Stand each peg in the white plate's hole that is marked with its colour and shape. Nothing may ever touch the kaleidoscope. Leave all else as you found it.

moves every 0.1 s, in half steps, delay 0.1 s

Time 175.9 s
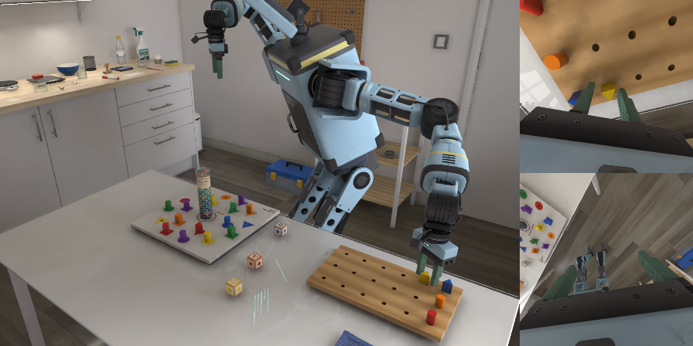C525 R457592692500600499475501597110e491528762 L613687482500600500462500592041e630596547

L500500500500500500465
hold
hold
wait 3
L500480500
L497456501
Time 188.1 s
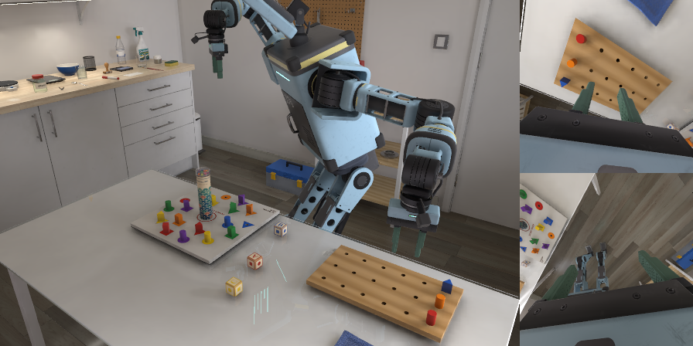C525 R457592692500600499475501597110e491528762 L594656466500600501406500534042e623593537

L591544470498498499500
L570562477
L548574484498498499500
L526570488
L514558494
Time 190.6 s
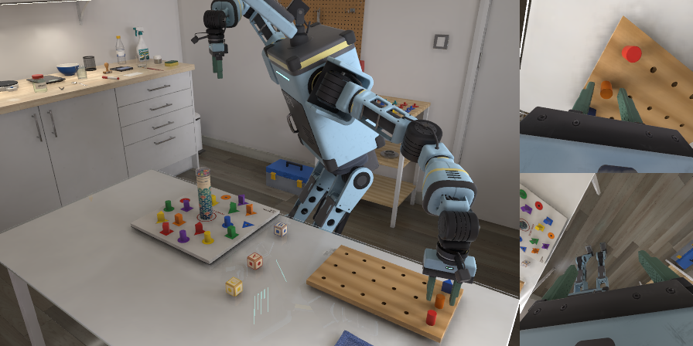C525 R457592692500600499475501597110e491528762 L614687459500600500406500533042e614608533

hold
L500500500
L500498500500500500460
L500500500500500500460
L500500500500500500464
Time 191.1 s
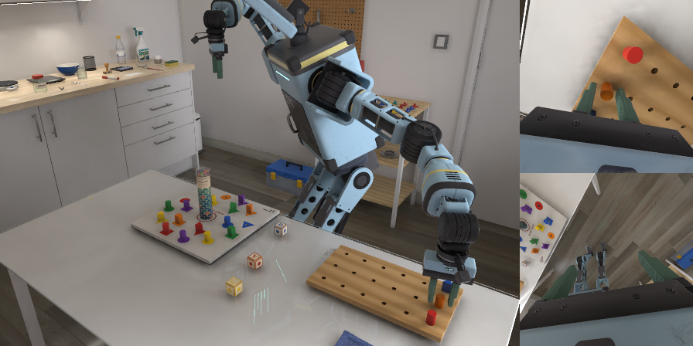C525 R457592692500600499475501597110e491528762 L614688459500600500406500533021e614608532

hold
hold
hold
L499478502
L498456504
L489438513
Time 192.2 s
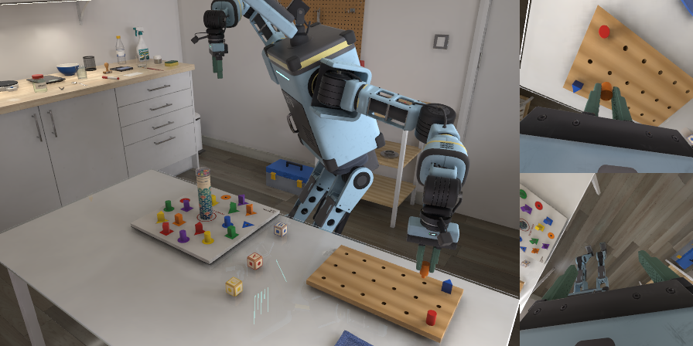C525 R457592692500600499475501597110e491528762 L603668470501600499405501533020e626598541

L420496579e519500525
L420500581
L418502580
L416500579e501502503
L419502578e498506499
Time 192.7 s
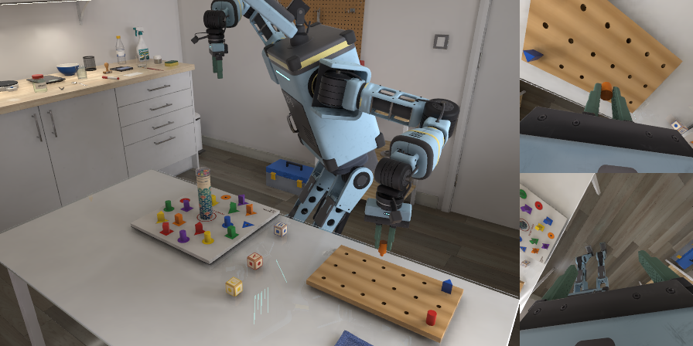C525 R457592692500600499475501597110e490528762 L582667491501600499405501533020e631596548

L419502578502500501500e493508492
L419500578e485504481
L419500578e479504474
L419500578503500499500e474510467
L420500576e464514460
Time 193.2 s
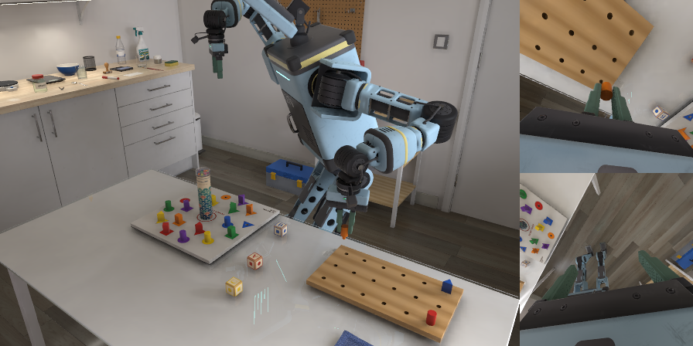C525 R457591692500600499475501597110e491528762 L559667512500600499405501532020e629597545

L420502576e455510451
L420500576e446502442
L420498576e435496438
L422500575500500500500e412484429
L420498574e390460420
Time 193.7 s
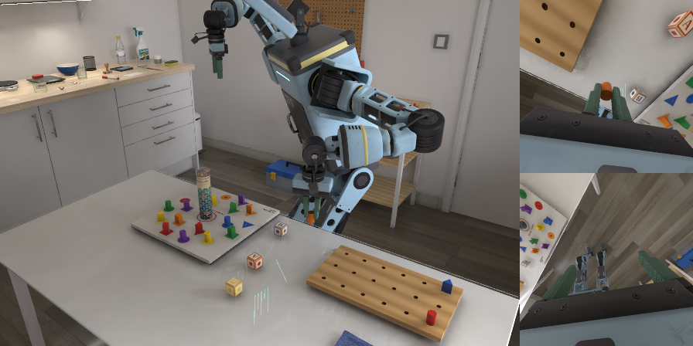C525 R457592692500600499475501597110e490528762 L537668533500600500405500532020e615599531

L420500576501500498500e366450420
L419500578e352458433
L419498578e347470453
L420500579e341476470
L423500578500500500500e341480488
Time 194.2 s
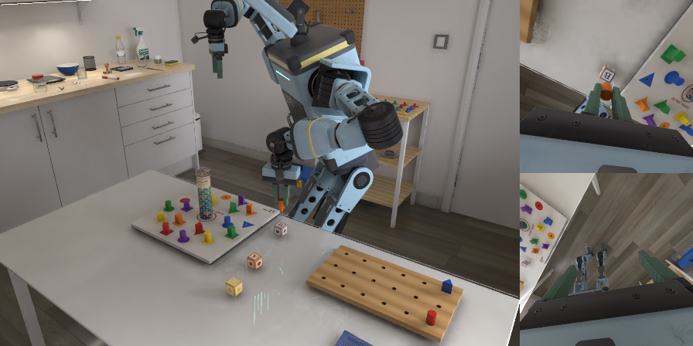C525 R457592692500600499475501597110e491527762 L516668554501600500406501533020e579588512

L420498579
L422500580
L422500580
L424498581
L425498583499500502500e377496553
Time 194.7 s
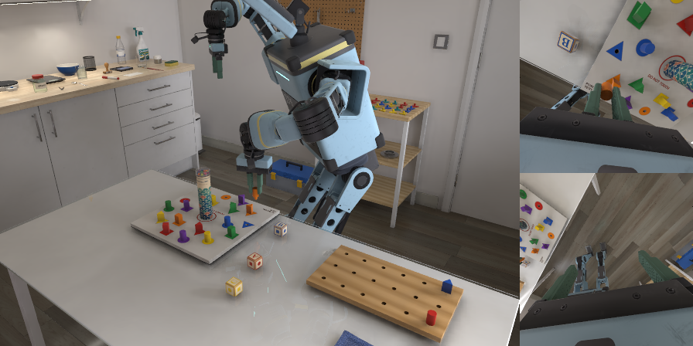C525 R457592692500600499475501597110e491528762 L494668575501600500406501533020e537585514

L425498583e384494563
L427500584
L431502584
L439506581
L450512573e437512564
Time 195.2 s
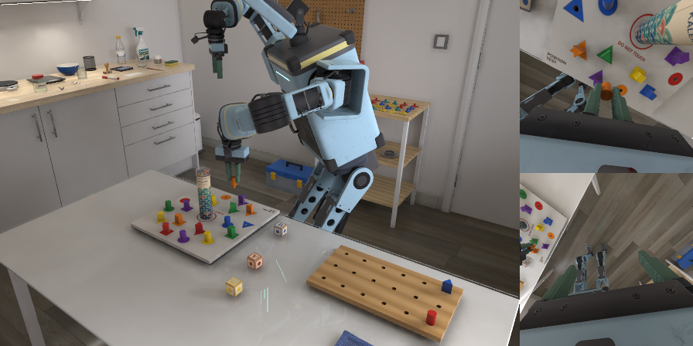C525 R457592692500600499475501597110e491528762 L475668598500600500405500533020e507585530

L462520559e453514555
L474526543e466516541
L488528523
L496522507
L498512499
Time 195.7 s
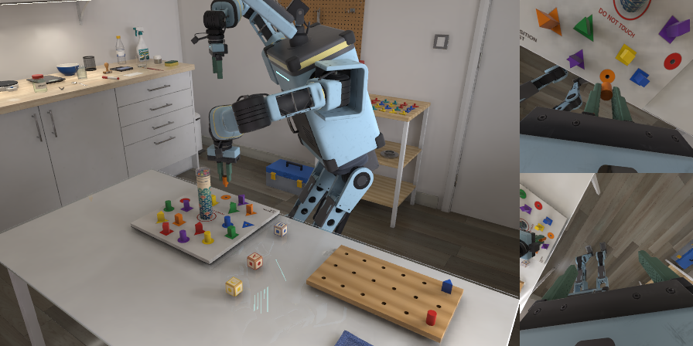C525 R457592692500600499475501597110e491528762 L467675610500600500405500533020e495590544

hold
hold
hold
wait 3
L498520504
L496542504
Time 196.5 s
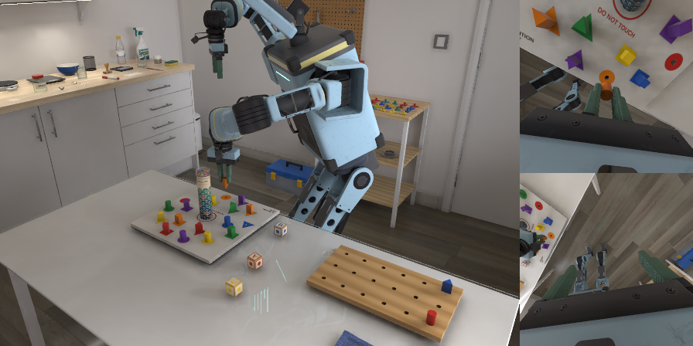C525 R457592692500600499475501597110e491528762 L467676609500600500406500533020e495590544

L496546503
L500538500
L500528500
L500522500
L500518500
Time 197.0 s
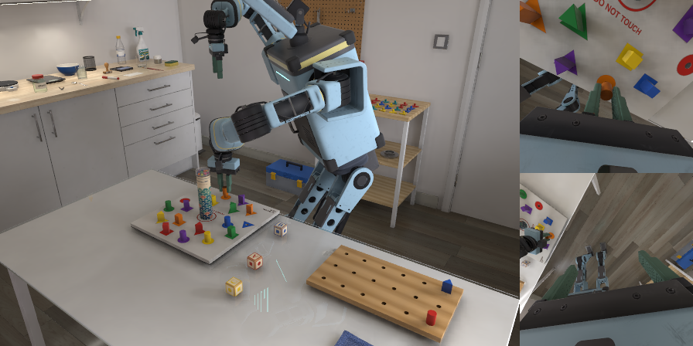C525 R457592692500600499475501597110e491528762 L467686610500600500406500533020e494597546

L500520500
L500512500e497502505
hold
hold
hold
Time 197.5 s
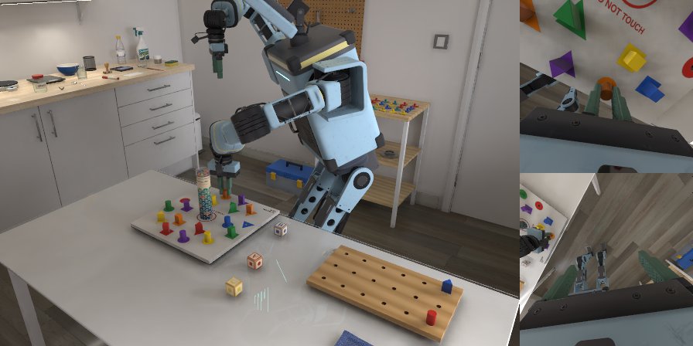C525 R457592692500600499475501597110e491528762 L467688610500600500406500533020e494598547

L498504499500500500522
hold
L500502500
hold
hold
hold
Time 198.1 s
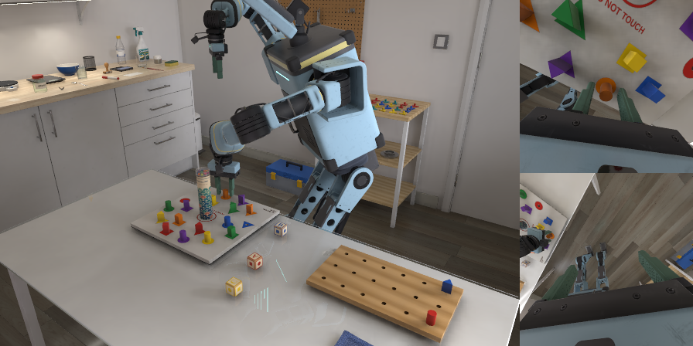C525 R457592692500600499475501597110e491528762 L467689610500600500406500533042e494599547

L500478500
L501456498
L510436489
L521428477e520450465
L535426457500498500500
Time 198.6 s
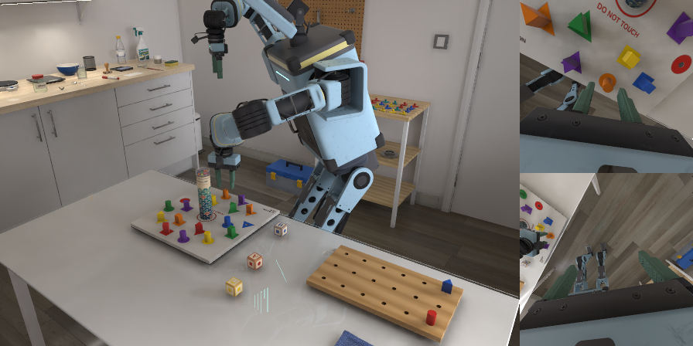C525 R457592692500600499475501597110e491528762 L468679608500600500406500533042e495594544

L548434439498496499500
L557454426498494499500
L563476418497494501500e579476432
L566492412496494500500
L564498411496492500500
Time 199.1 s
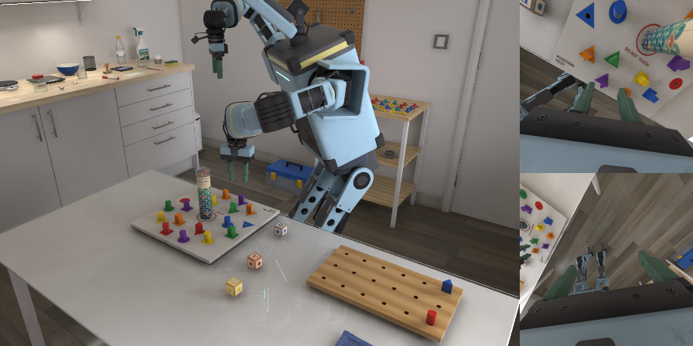C525 R457592692500600499475501597110e491528762 L484666588499600498404499528042e516583524

L565500410496492498500
L567502411496492498500
L565502410496492500500e627502456
L563502409496492500500e632504468
L563500411497492501500
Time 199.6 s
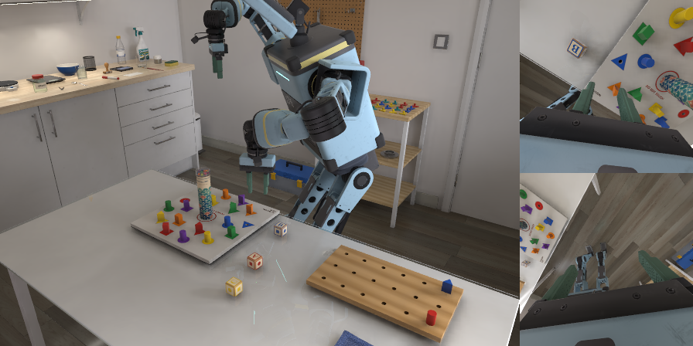C525 R457592692500600499475501597110e491528762 L500666566499600495402500521042e542584512

L564500411496492500500
L563500409496492500500
L563500409496492500500
L563502409496490500500
L563502411496490500500
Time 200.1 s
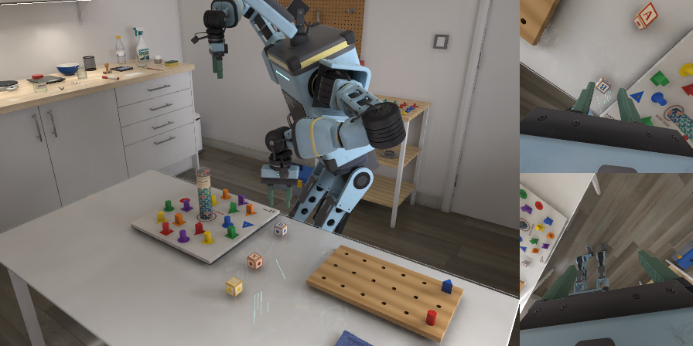C525 R457592692500600499475501597110e491528762 L517666541499600491401500514042e581589512

L563500409495492502500
L565500410495492502500
L564500411496490500500
L564500411496490500500e564504543
L565500410496490500500e555506541
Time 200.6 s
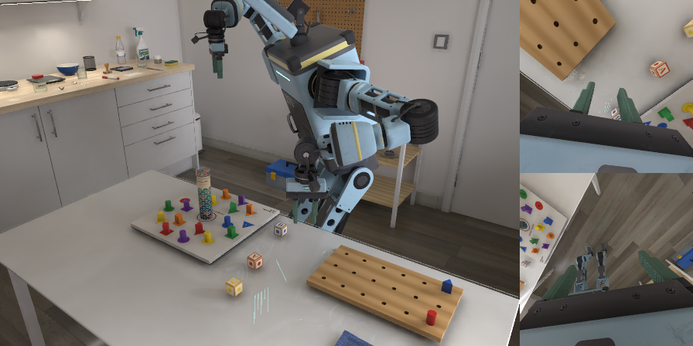C525 R457592692500600499475501597110e491528762 L535666517499599487400500505042e608590524

L566500412496492500500e547502537
L568500413496492500500e538500532
L571500412496490500500e530496526
L570500414495490502500e524498523
L569500416494492499500e520500519
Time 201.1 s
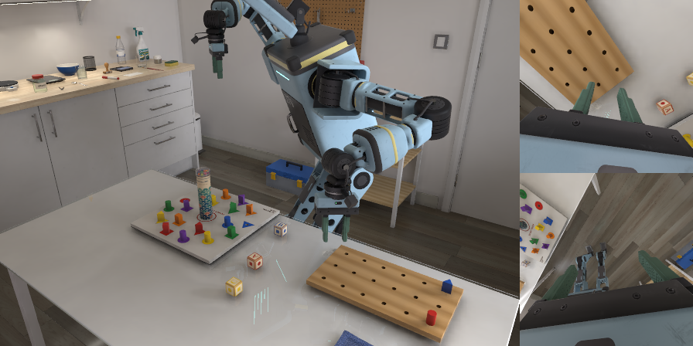C525 R457591692500600499475501597110e490528762 L554665493500599484400500497042e620591534

L573500416494492499500e512502513
L572498418496492500500e509500509
L576502419496492500500e504502504
L576500419496492500500e503504504
L579500423496492500500e498504499
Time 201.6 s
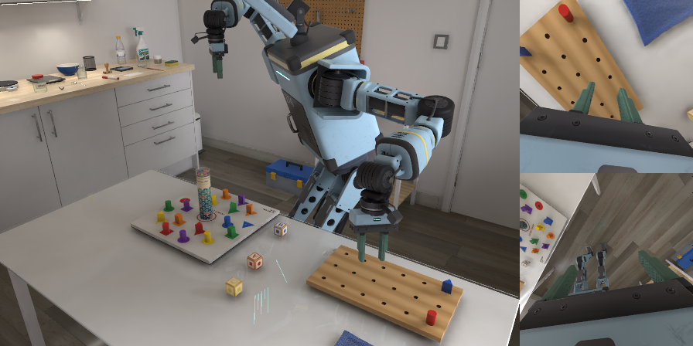C525 R457592692500600499475501597110e491528762 L574665471502598480401500490042e623591537

L580500426496492500500e494504495
L580502426496494500500e487510487
L579508428494494499500e483516485
L572524440496494498500
L560540452496494498500
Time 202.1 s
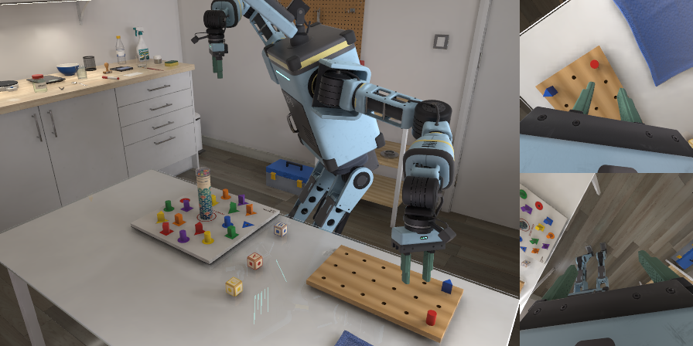C525 R457592692500600499475501597110e490528762 L598668450504597478401500483042e619594533

L542546465
L523546480e478530487
L509538491e485530495
L504528497e492518498
hold
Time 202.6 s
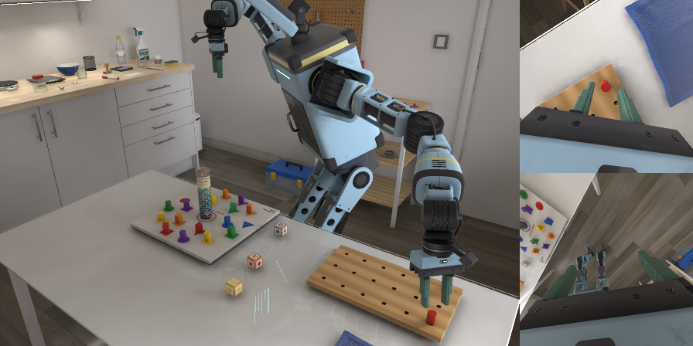C525 R457591692500600499475501597110e491527762 L604678445505597477402500481042e614600530

L500502500
hold
hold
hold
L496516498
L496530500
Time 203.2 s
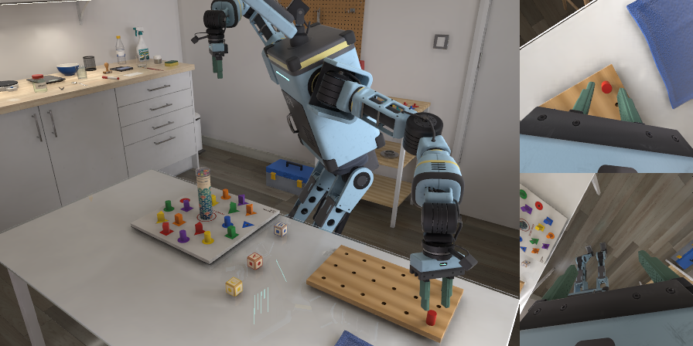C525 R457592692500600499475501597110e491528762 L604679445505597476402500481042e614601530

L498534499
L498532499
L500526500
L500516500
L500508500
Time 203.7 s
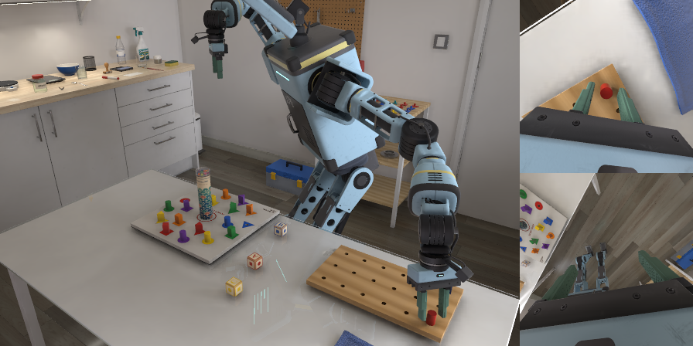C525 R457592692500600499475501597110e491528762 L604687445505597477402500482042e611605529

hold
hold
L502500501500500500460
L502500501500498500460
L500500500500498500465
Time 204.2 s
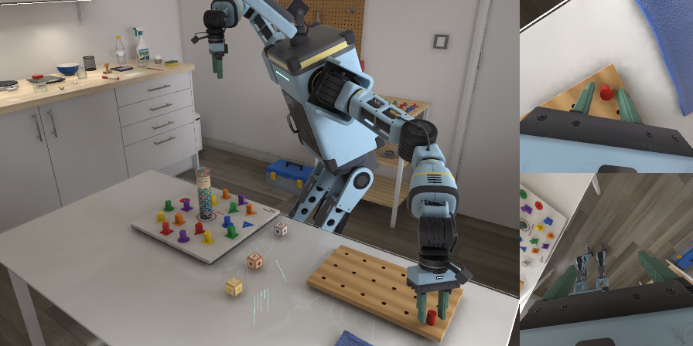C525 R457592692500600499475501597110e491528762 L604688445505597476402500482035e610606529

L498500499500500500500
L500500500
hold
hold
L500478500
L497454501
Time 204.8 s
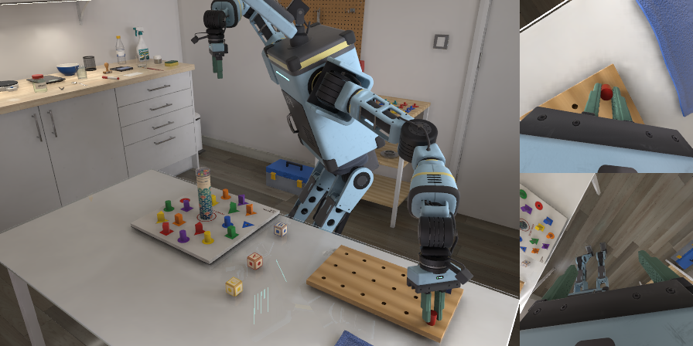C525 R457592692500600499475501597110e491528762 L604688445505597476402500481020e610606529

L494434504
L487420504
L469412509500502500500
L449412517
L429424525e513474506
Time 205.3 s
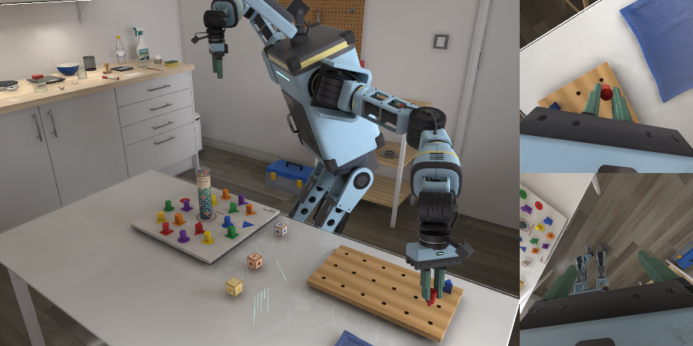C525 R457592692500600499475501597110e491528762 L600670446505597476402500481020e616596531

L416442530502502501500
L403468534
L396488538
L396498538
L395500539503502499500e471500477
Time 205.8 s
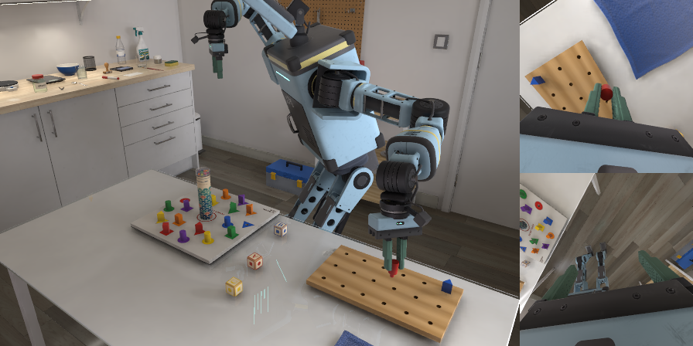C525 R457592692500600499475501597110e491528762 L577657454504597476402500482020e616590531

L396500542e466502474
L396500542500502500500e462498472
L398500543500502500500e460498473
L398498543
L397500545
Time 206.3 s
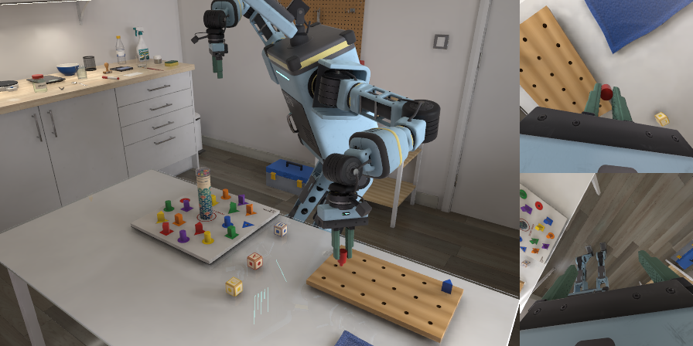C525 R457592692500600499475501597110e491528762 L549657465504597476401500484020e607590524

L397498545500502500500
L400500548
L400500548500502500500
L400498548500502500500
L401500551
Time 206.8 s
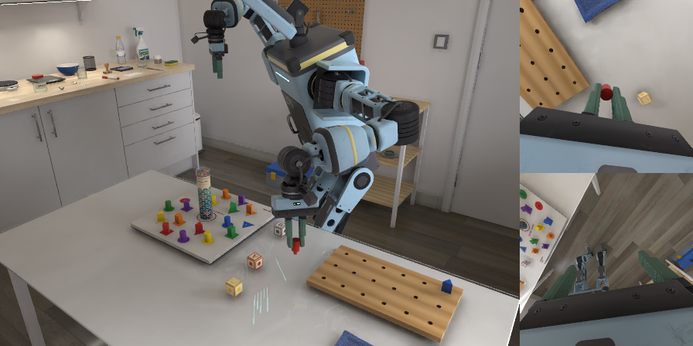C525 R457592692500600499475501597110e491528762 L521657477504597476401500485020e590588515

L402500554502502501500
L402498554502504501500e414490484
L403498555e405486488
L403498555500502500500
L404500557
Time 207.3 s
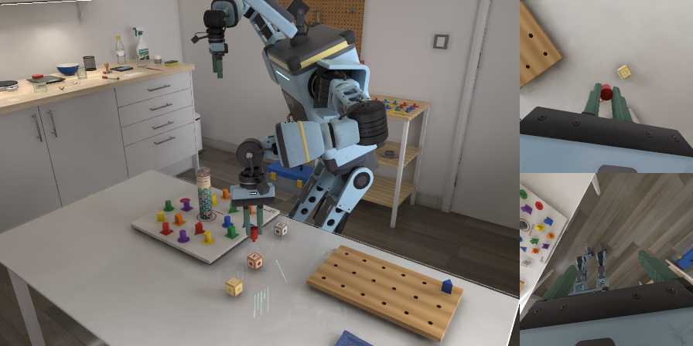C525 R457591692500600499475501597110e491527762 L494657491503597476401500487020e567585510

L405498560500502500500
L407498561
L411500563500502500500
L409500566e404494526
L411500567499502502500e406492531
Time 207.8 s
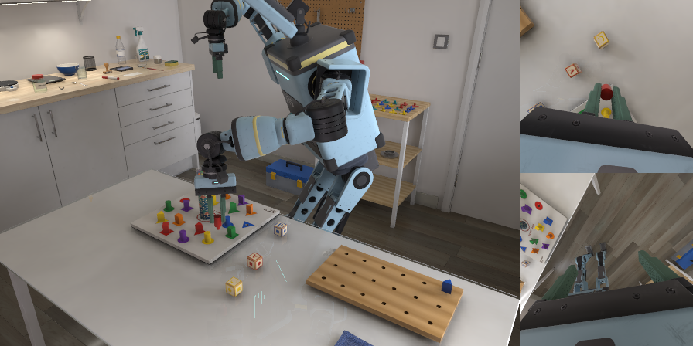C525 R457592692500600499475501597110e491528762 L469657507503597476401500488020e542585513

L411498570499502502500
L417500572500502500500
L418498575500502500500
L420498579
L424500581500502500500e420502561
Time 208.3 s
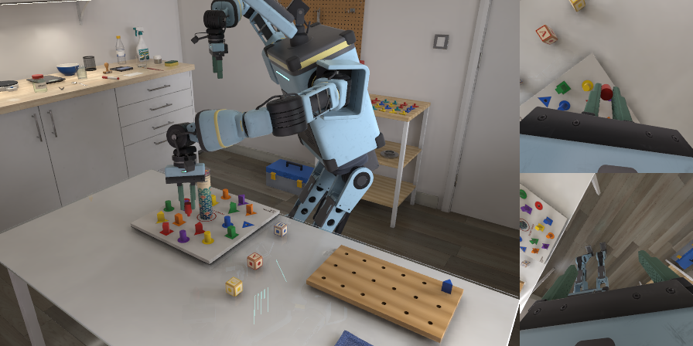C525 R457592692500600499475501597110e491528762 L445657527503597476401500490020e517584523

L428500585e425500565
L434498588499502502500e433504567
L441500591499502502500e439508568
L447498597e445506571
L457502604500502500500e448506572
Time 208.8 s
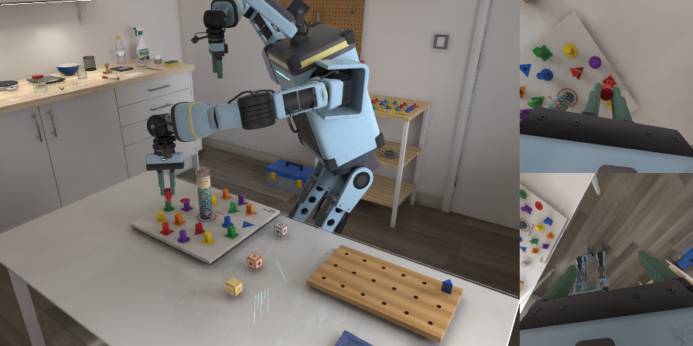C525 R457592692500600499475501597110e491527762 L426657550502597476400500491020e497586541

L469498607500504500500e457504568
L482500607e466504564
L497500608e473500554
L513502609
L527512603500502500500
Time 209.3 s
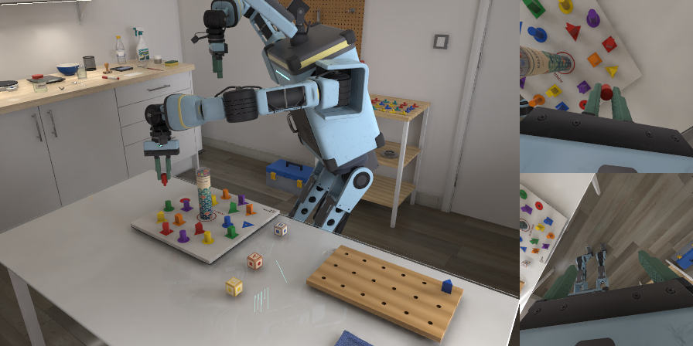C525 R457591692500600499475501597110e491527762 L419657578502597476400500493020e486587559

L535522596
L538546577
L533560555501500498500
L522564531e496528518
L510554516
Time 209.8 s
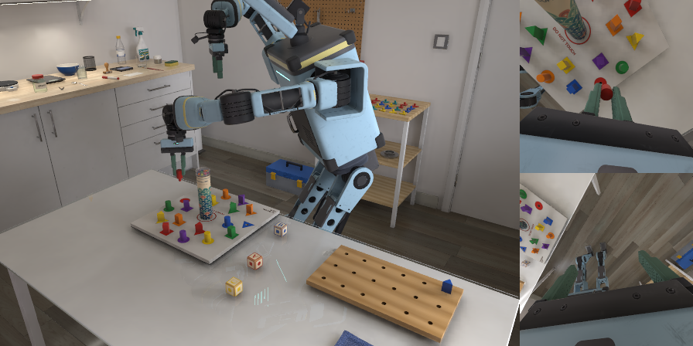C525 R457592692500600499475501597110e491528762 L428667602502597476400500494020e483593567

L504540506
L504528502
L500514500
hold
hold
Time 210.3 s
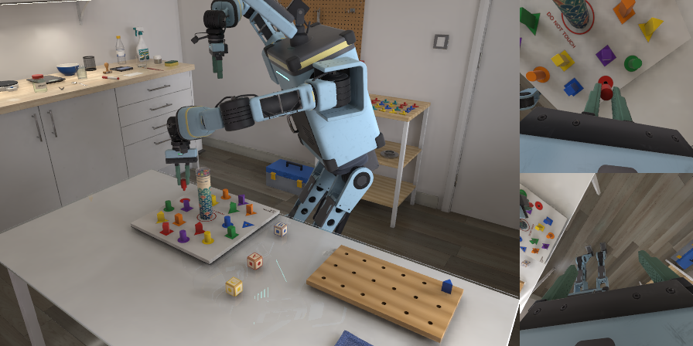C525 R457592692500600499475501597110e491528762 L429675604502597476400500494020e483597568

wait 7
L502500501
hold
hold
hold
L498522499
L496544498
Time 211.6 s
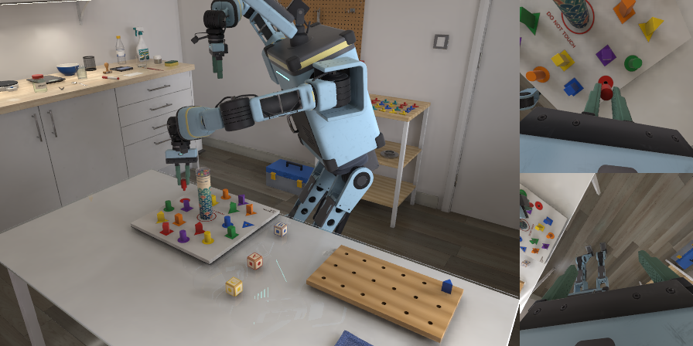C525 R457592692500600499475501597110e491528762 L429675604502597476400500494020e483597568

L498550499
L497538501499500502500
L500528500
L500522500
L500520500
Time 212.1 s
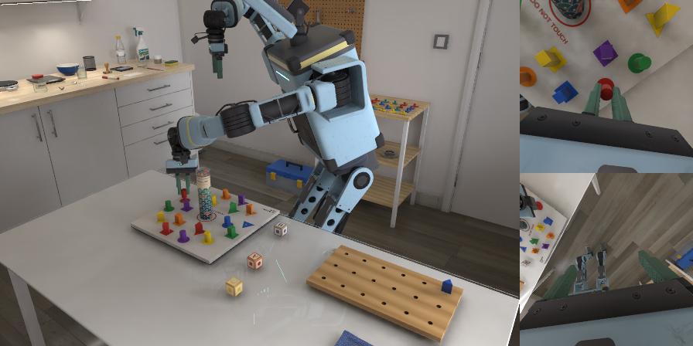C525 R457592692500600499475501597110e491528762 L429686603501597476400500494020e484604572

L500518500
L500510500
L500504500
hold
hold
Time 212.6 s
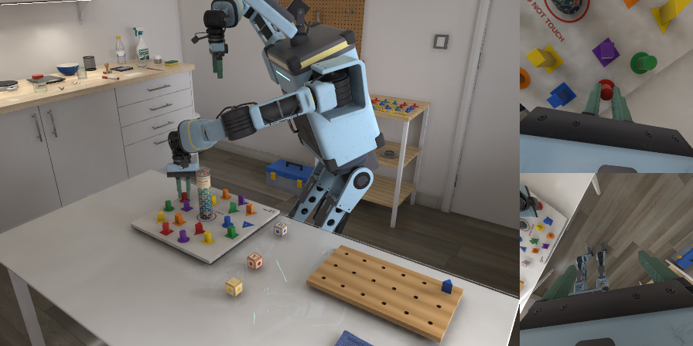C525 R457592692500600499475501597110e491528762 L429689603501597476400500494020e484605572

L500504500500500500522
hold
hold
hold
hold
hold
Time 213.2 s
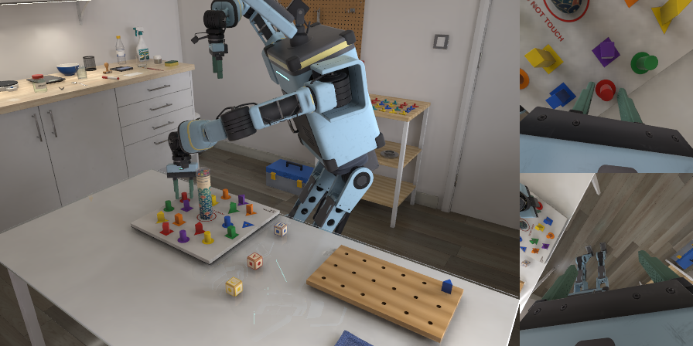C525 R457592692500600499475501597110e491528762 L429690603501597476400500494042e484606573

L500478500
L498454499e496468489
L494434495e495454484
L489422490
L479414480501500498500
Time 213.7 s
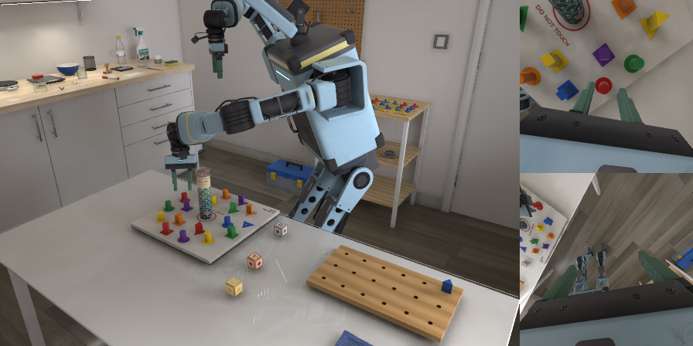C525 R457592692500600499475501597110e491527762 L428679603501597476400500494042e483600570

L463406471
L453420452503500499500
L449438437502502501500
L454464417502502501500e504480488
L463482403502502501500
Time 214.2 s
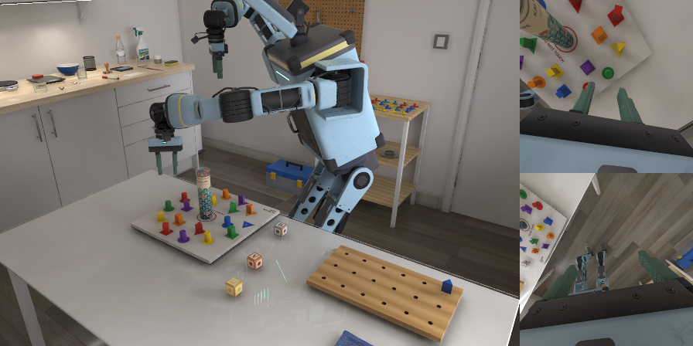C525 R457592692500600499475501597110e491528762 L417659590501597477400500495042e483590567

L483494395502502501500
L503500392502502501500
L521500394502502501500
L537502400502502501500e543490419
L549502406504502500500e552486414
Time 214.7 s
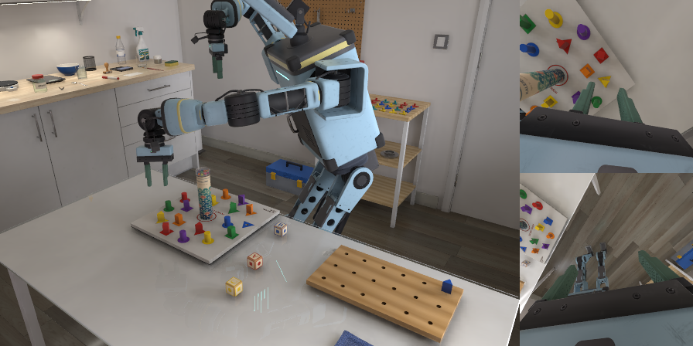C525 R457592692500600499475501597110e490528762 L417657562501598479400500497042e488589555

L559500409
L568500413
L572498419502502501500
L577500422504502500500
L580500426e581490436
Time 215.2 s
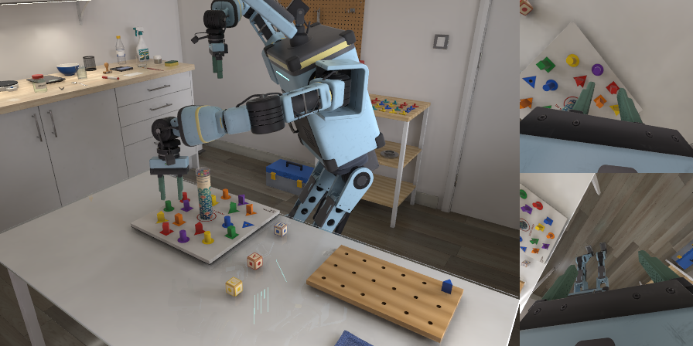C525 R457592692500600499475501597110e491528762 L434657539500598481400500498042e505586532

L582502429503502499500e582488443
L585502433503502499500
L588502436503502499500
L589498437503502499500
L592500441503502499500
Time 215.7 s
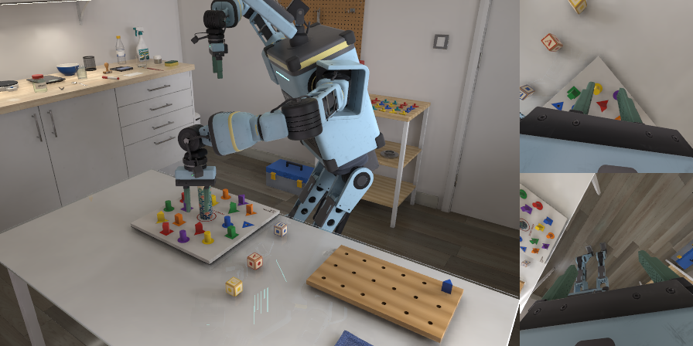C525 R457592692500600499475501597110e491528762 L457657520500599484400500500042e529585517

L593502444504502500500
L594502446
L596502447503500499500
L597500450503502499500
L598500451503502499500
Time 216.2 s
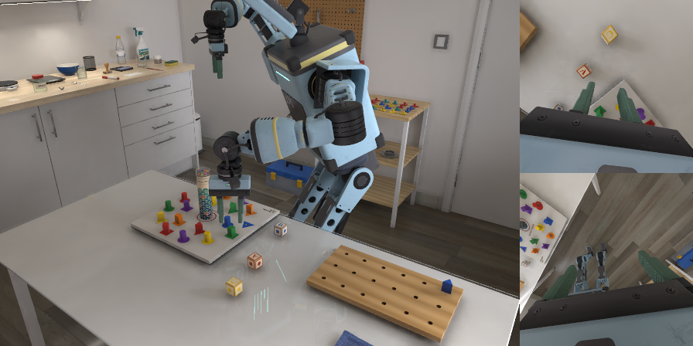C525 R457592692500600499475501597110e491528762 L483657506499599487400500502042e556586510

L597502453504502500500
L598502455
L599500458503502499500
L601500459503502499500
L602502461503502499500e585508527
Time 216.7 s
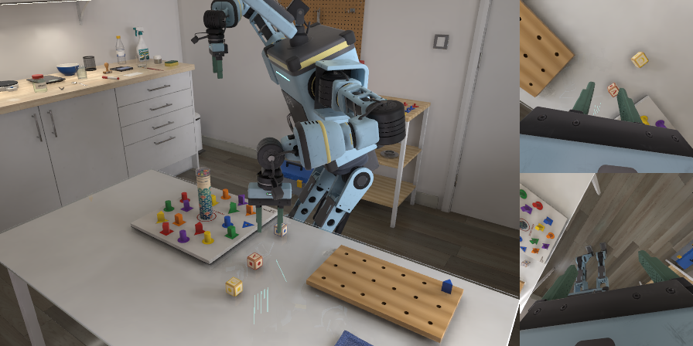C525 R457592692500600499475501597110e491528762 L510657494499599490400500504042e582587513

L601502463503502499500e583512530
L603500464504502500500
L603500464
L606506468503502499500
L602498470e564506543
